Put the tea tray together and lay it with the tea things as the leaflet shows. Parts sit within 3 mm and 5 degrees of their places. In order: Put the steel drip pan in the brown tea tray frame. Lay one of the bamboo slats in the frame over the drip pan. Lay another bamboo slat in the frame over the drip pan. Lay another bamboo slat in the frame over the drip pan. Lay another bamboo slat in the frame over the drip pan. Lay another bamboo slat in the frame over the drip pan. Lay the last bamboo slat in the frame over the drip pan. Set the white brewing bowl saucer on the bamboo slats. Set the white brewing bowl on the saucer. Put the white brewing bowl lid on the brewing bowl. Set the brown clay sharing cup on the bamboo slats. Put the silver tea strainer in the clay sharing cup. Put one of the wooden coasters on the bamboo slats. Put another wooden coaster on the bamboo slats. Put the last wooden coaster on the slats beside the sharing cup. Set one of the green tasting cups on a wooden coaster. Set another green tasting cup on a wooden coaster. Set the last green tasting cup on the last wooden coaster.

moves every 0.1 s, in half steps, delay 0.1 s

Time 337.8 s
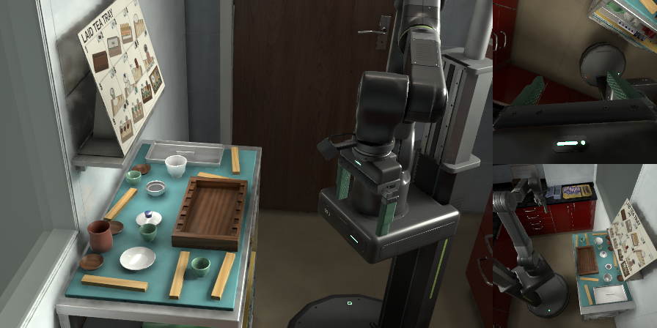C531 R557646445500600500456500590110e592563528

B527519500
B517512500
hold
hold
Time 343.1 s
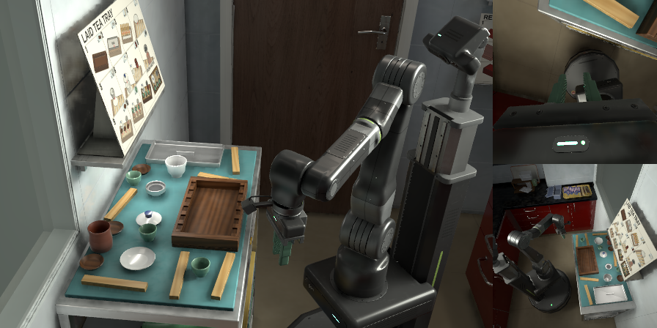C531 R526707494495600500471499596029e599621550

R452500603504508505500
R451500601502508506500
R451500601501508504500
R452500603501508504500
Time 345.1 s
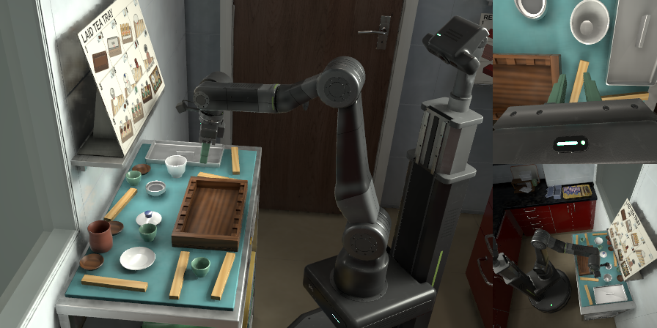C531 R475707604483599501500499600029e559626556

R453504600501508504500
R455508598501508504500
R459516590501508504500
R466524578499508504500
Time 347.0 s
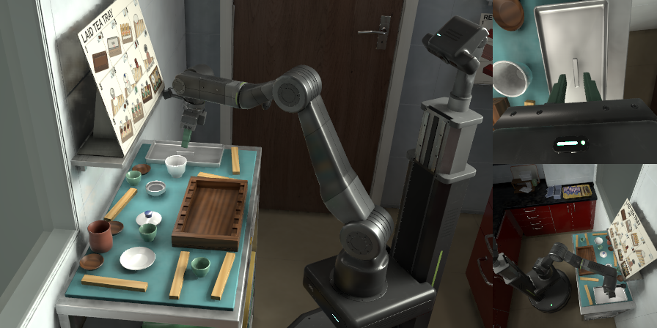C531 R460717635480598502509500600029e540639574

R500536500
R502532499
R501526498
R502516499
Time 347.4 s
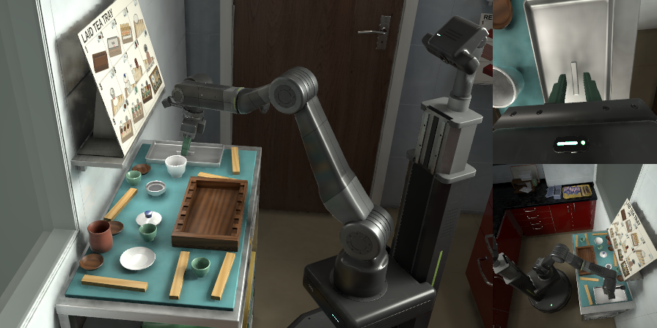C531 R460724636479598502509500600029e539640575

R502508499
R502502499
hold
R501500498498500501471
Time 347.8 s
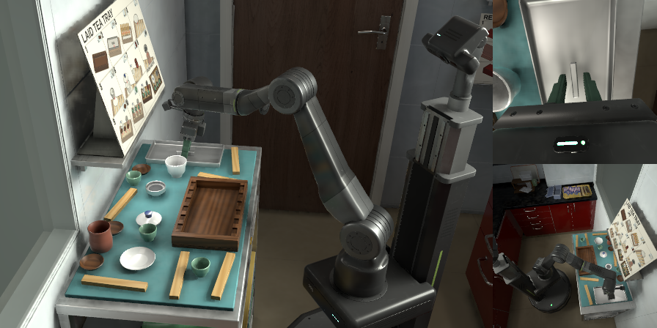C531 R460726636480598502509500600029e538640575

hold
hold
hold
hold
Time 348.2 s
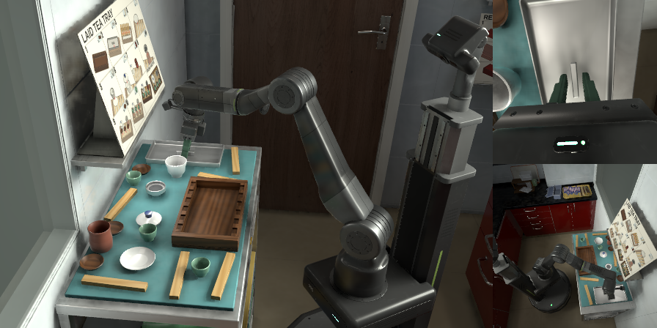C531 R460726636479598501509501600009e538640575

hold
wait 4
R502488499
R502472499
R503446497502494501500
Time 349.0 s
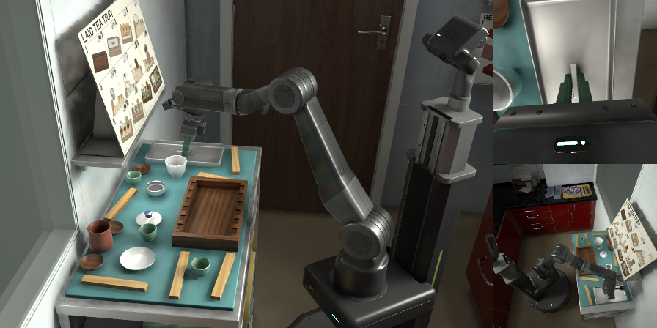C531 R460723636480598501509501600009e539640575

R504428493502484501500
R508424477500474500500
R513434463500468500500
R518448447500464500500
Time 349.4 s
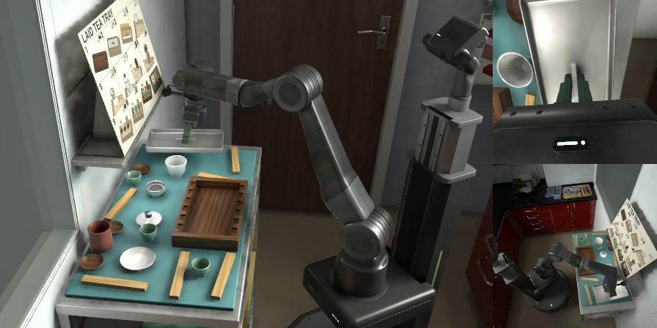C531 R462709631479598498492500600009e543637572

R521460436500464500500
R524474429500464500500
R525482427500464500500
R525490427498464501500
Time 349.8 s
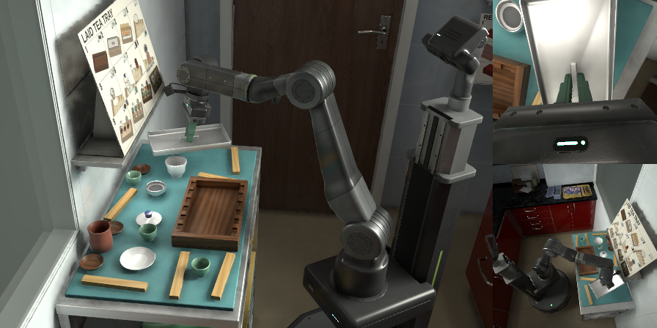C531 R466703617481598493465500594009e550631564

R525494425498464501500
R526496424500464500500
R526496424500464500500
R525496427500464500500
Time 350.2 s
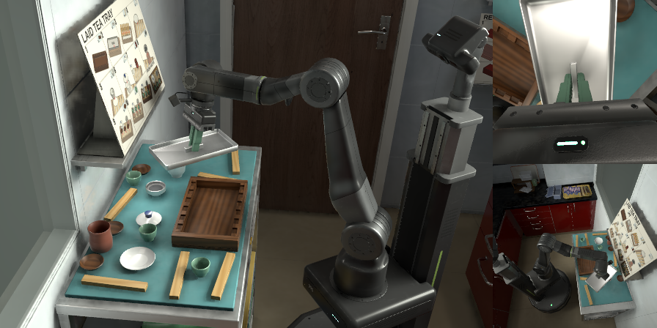C531 R472703600483598487441500581009e557627557

R525498427500464500500
R525498425500464500500
R525498425500464500500
R526498424500464500500
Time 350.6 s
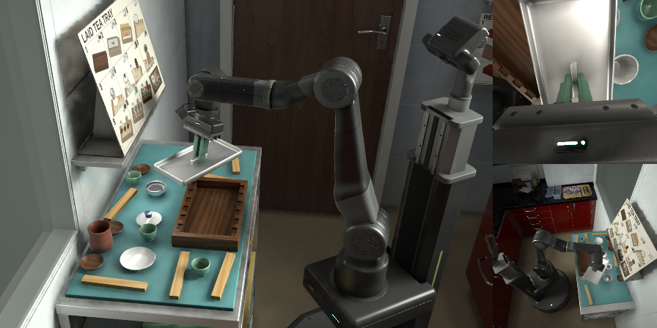C531 R476703584487598484421500562009e564624551

R527498426498464501500
R525498427498464501500
R525502427500464500500
R525508425500464500500
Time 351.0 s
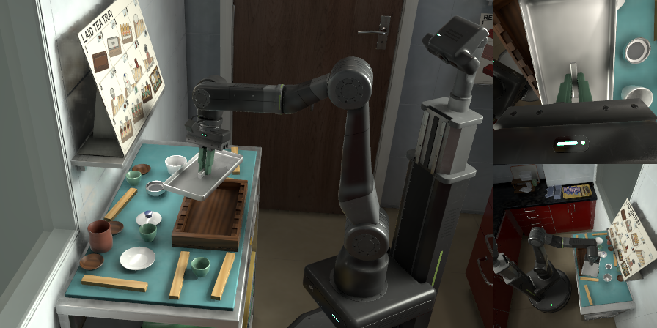C531 R482703568492598481407500538009e570622547

R524514429500466500500
R520522438500468500500
R517530450500470500500
R510530470498480501500
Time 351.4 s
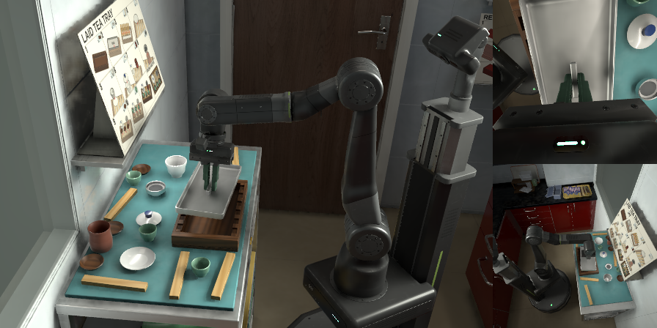C531 R486708555497598480401500514009e573622544

R506524490498490501500
R502512499500496500500
R502504499
hold
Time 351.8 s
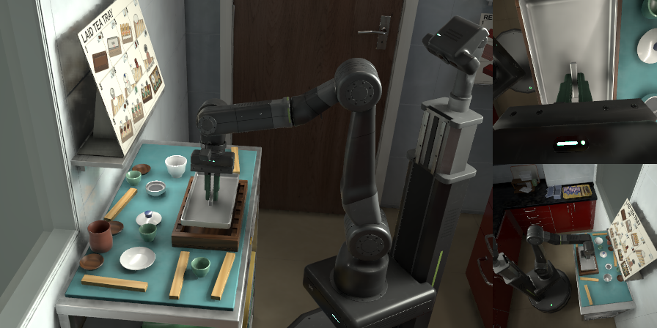C531 R486712554498598479400500509009e572622544

hold
R502504499
R504512499
R504516499499500498500
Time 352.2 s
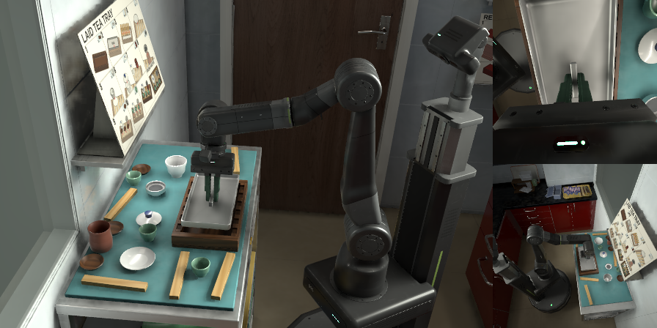C531 R487714554498598479400500509009e571622544

R502512499
R500516500
R502520499
R502524499
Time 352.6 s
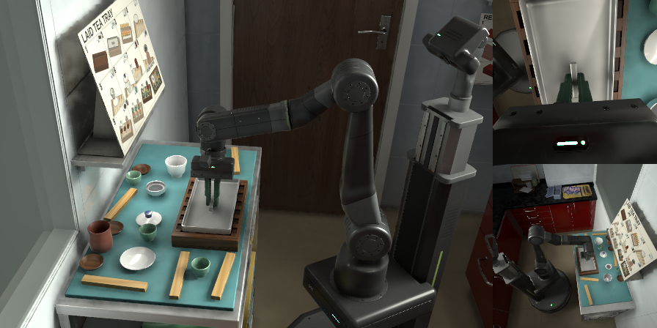C531 R487718554499598479400501509009e569623544

R502522499
R502518499
R502512499
R500508500
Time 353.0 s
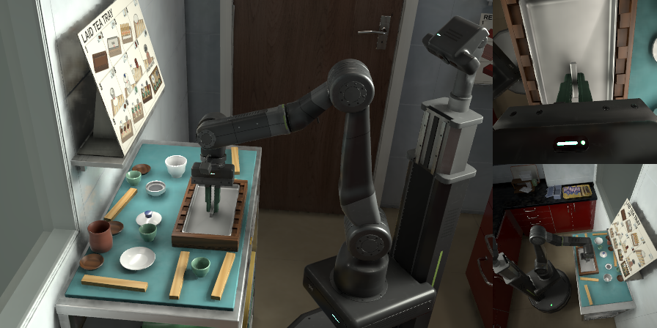C531 R487722554499598479400501509009e568623544

R502506499
R502502499
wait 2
R502502499500500500514
hold
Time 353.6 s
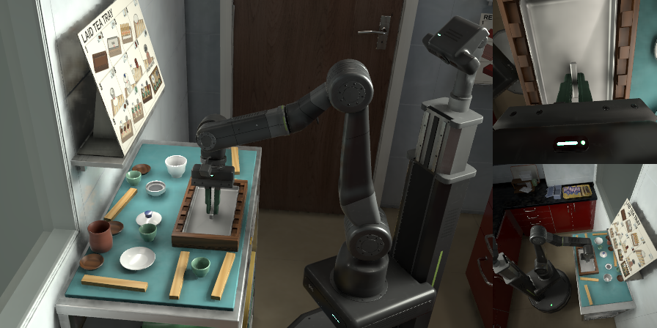C531 R487723554498598479400500509009e567623544

hold
hold
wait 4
R500488500
R501474504
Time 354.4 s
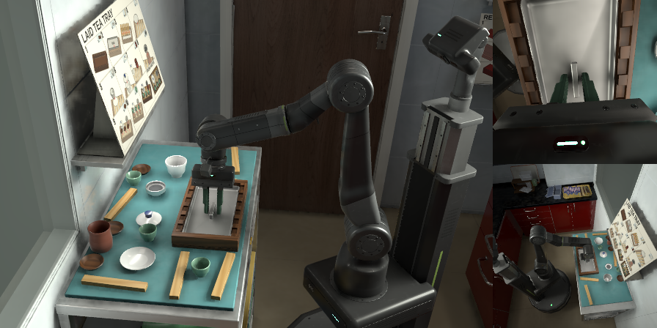C531 R487723554499598479400501509023e568623544

R506460523502498499500
R511454547504498501500
R515464577506496500500
R521482596508494500517
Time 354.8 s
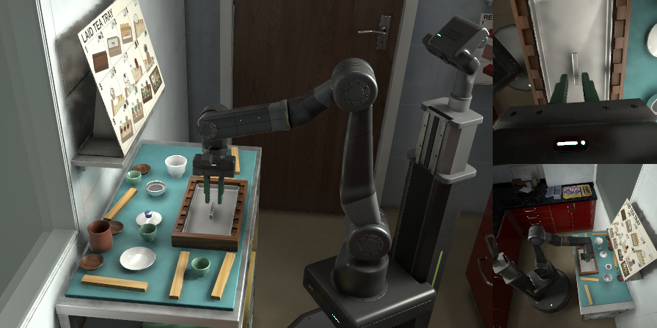C531 R488715561498598481400500508023e571622545

R521494604508494500500
R521498606511494501500
R524500608511494501500
R524500608508494500500
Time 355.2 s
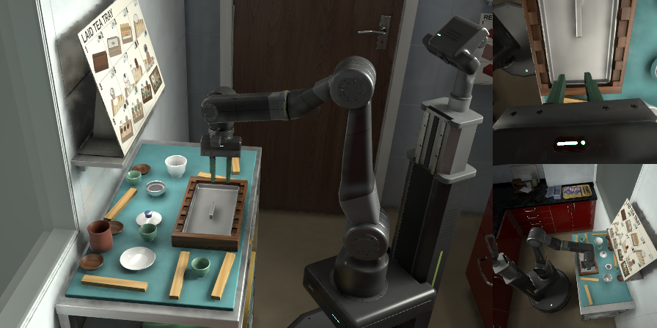C531 R493713584499599487400499503040e569623550

R521500606508496500500
R521502606510494499500
R521504606510494499500
R521508604510494499500
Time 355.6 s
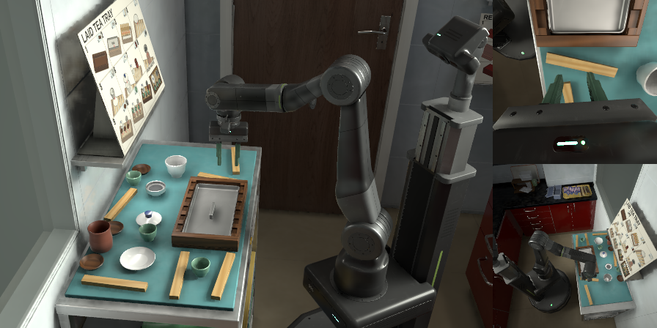C531 R497713607499600493400499499040e565625557

R521518596508494500500
R517524583508496500500
R510528551506498500500
R506526521504498501500
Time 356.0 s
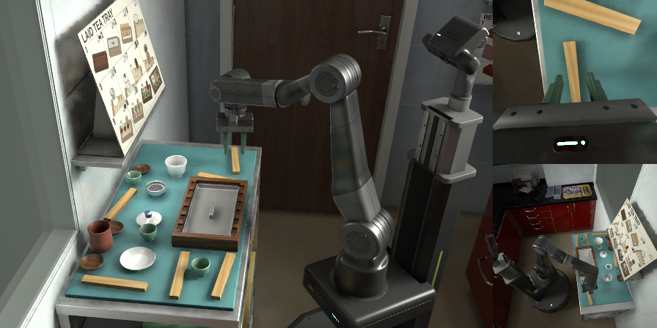C531 R501718626500600498400500496040e561627565

R502516506
hold
hold
hold
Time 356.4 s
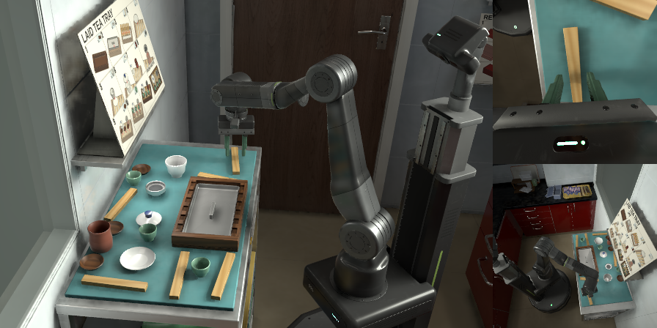C531 R501721628499600499400499495040e560628565

R501508498
R501518498
R501522498501500498500
R502520499
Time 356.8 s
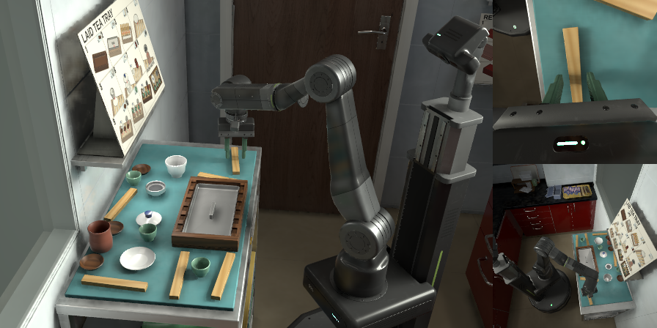C531 R502724628500600499400500495040e559628566

R502514499500500500500
R501508498
hold
R499500498
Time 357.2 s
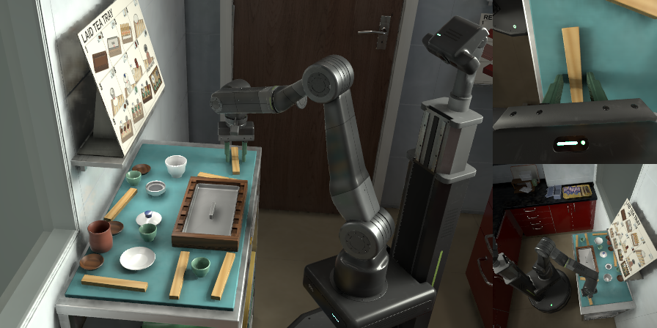C531 R502726628500600499400500495040e558628566

R500500500500500500460
hold
hold
hold
R501498498
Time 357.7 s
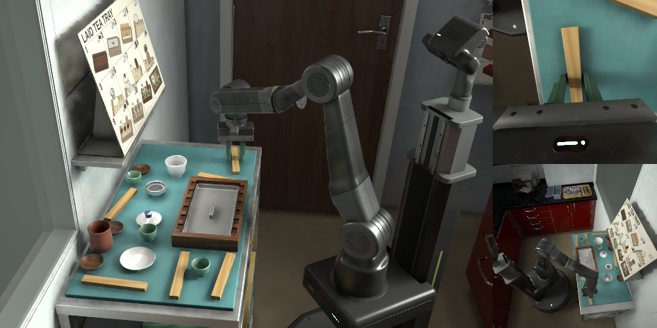C531 R502726628500600499400500495021e558629567

hold
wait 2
R502484499
R501472498500502500500
R500462492500512500500
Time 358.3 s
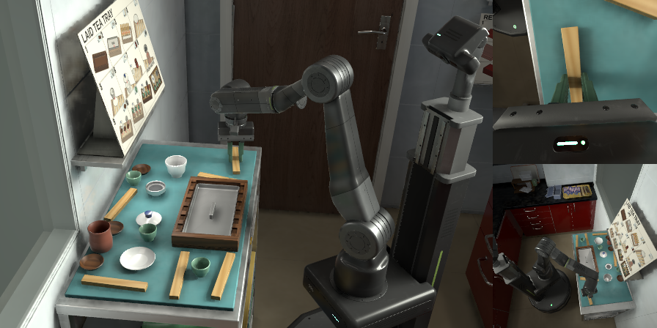C531 R502724628500600499400500495021e559628566

R498460484500524500500
R494464472500532500500
R492472463500536500500
R492478457500538500500
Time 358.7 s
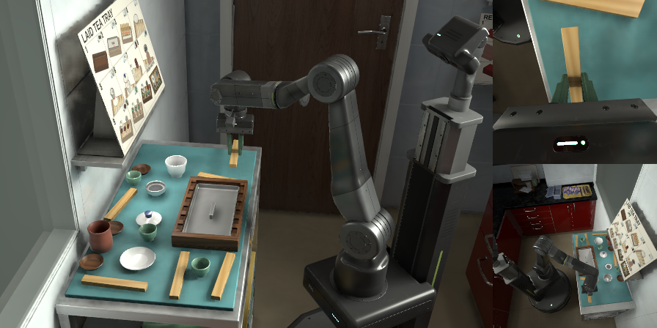C531 R501717624500600499401500514021e562626562

R491484453500538500500
R490486451500538500500
R490488451500538500500
R490492451500538500500
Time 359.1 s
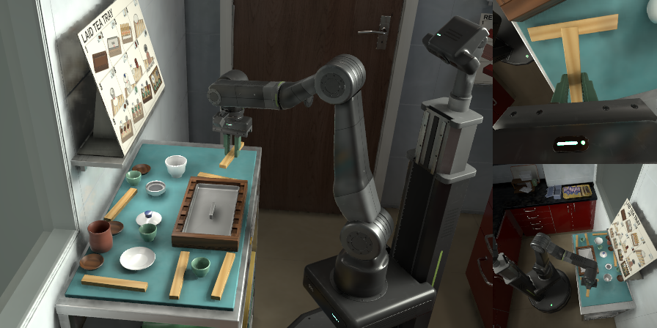C531 R498713614500600500409500542021e565624557

R490492451500538500500
R490494449498538501500
R490494449498538501500
R490494451500538500500
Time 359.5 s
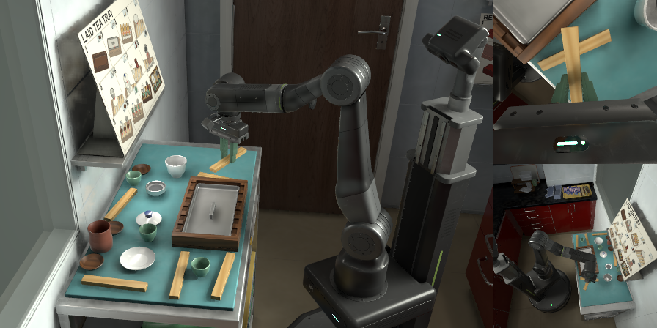C531 R496712603500600499425500566021e568623553

R490496451500538500500
R490496451500538500500
R490496449500538500500
R490496449500538500500
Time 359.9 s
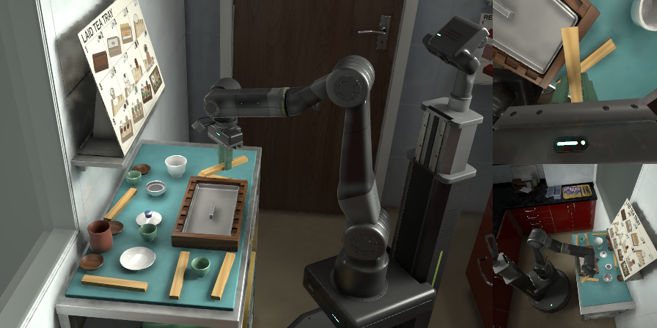C531 R493711593500600500447500585021e570623549

R490496451498538501500
R490498451498538501500
R490498451500538500500
R490498451500538500500
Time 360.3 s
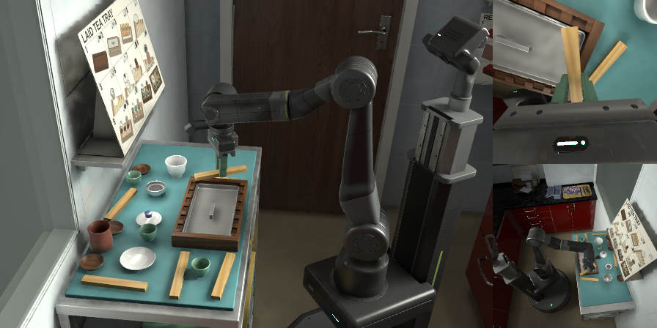C531 R491711582500600500473500596021e571622547

R490500451500538500500
R491504455500534500500
R493506458498530501500
R494506471498524501500
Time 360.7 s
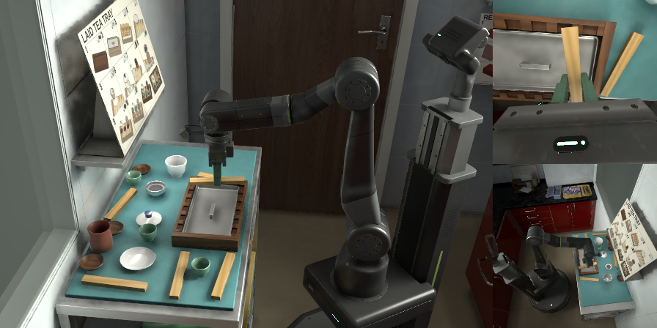C531 R489712572500600500500500600021e572622545

R498506484500516500500
hold
hold
hold
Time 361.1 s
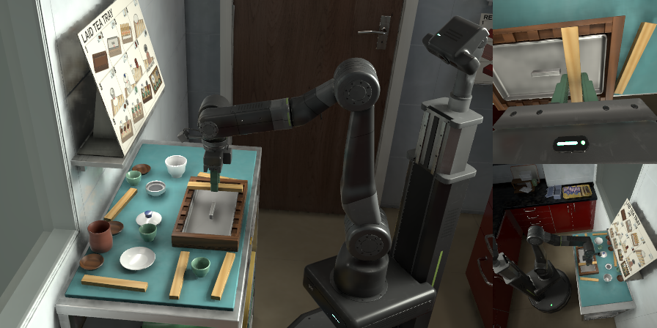C531 R488713569500600500510500600021e571622544

hold
hold
R500500500
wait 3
R502506499501500502500
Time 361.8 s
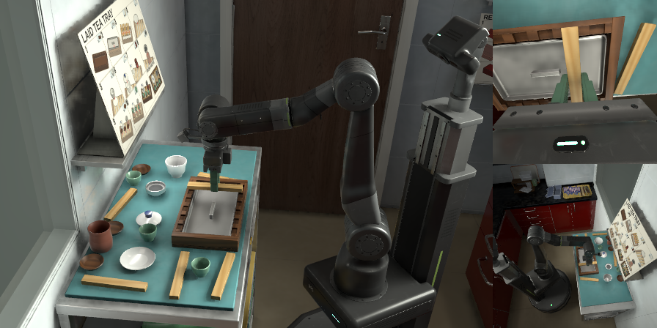C531 R488713569500600500509500600021e571622544

R502514499
R502514499
R502512499
R502512499
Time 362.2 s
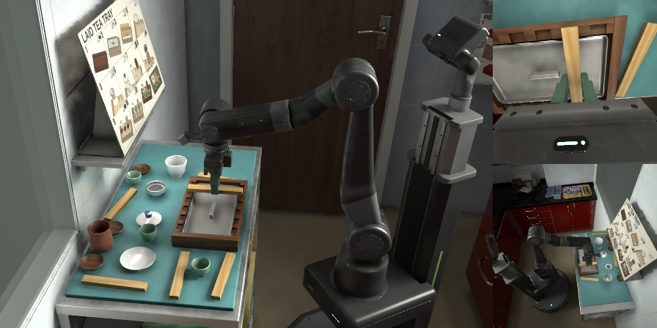C531 R488716569499600500509500600021e570622544

R502512499
R502510499
R502508499
hold
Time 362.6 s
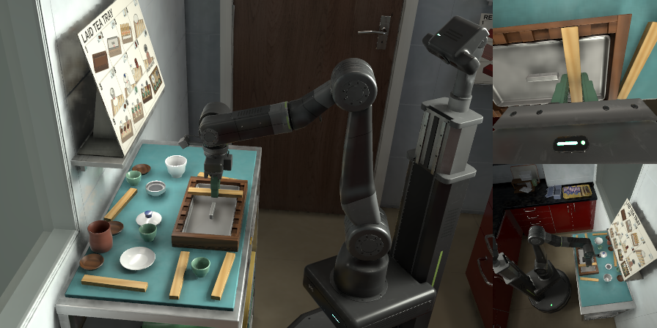C531 R488718569499600500509500600021e570623544

hold
R500500500500500500514
R500500500500500500509
hold
hold
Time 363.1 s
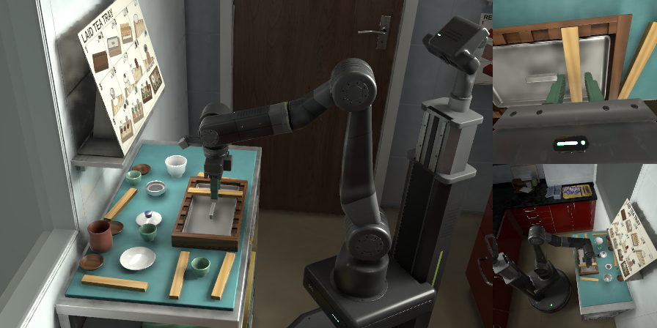C531 R488719569499600500509500600035e569623545

hold
hold
hold
hold
R502488499
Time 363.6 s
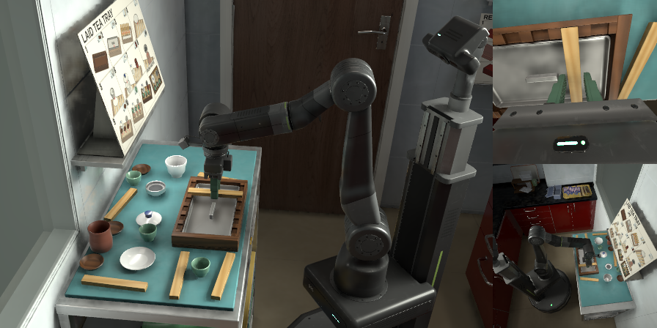C531 R488719569499600500509500600030e569623545

R502476501
R505464519500506500500
R507458540500510500500
R508468564500512500500
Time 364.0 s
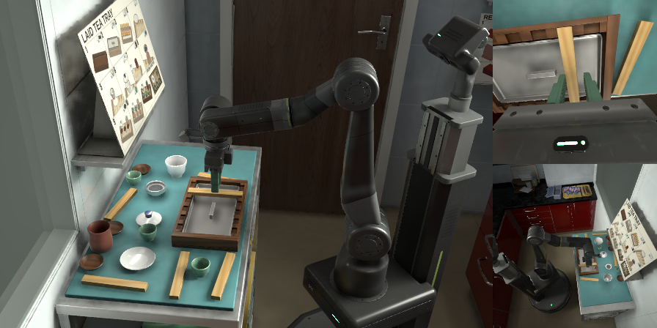C531 R489712574499600500513500599030e572622545

R511486582500514500510
R513502590500516500500
R512512586502516499500
R511530570502516499500
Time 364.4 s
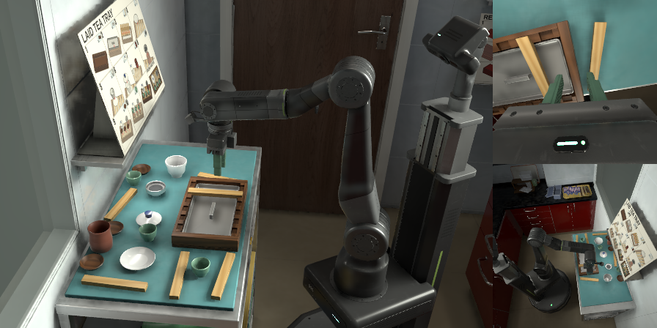C531 R491711592499600499524501597040e568623550

R508544550502514499500
R505542526500508500500
R502530508500504500500
R502514499
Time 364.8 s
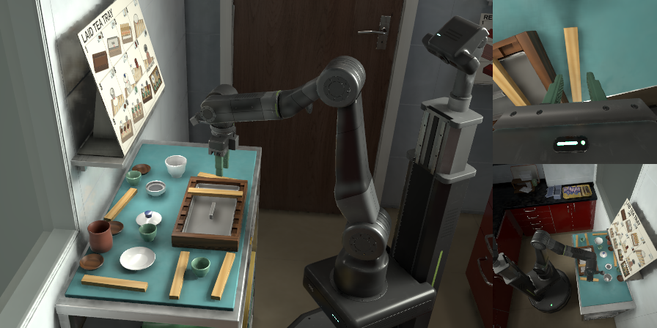C531 R492720599500600499531501595040e564625553

R501504498
hold
hold
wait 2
R501508498
